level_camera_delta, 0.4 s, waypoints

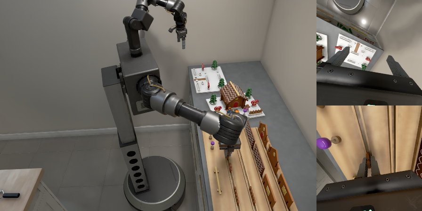R 291 1137 791, 1 100 0, 100 -1 -3, 11. L 92 855 1622, 0 100 0, -24 0 97, 110. Base. Camera 1189, -7 67 74, 100 10 0

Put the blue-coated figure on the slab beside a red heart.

R500500500500501501493 L499501500 B500500500
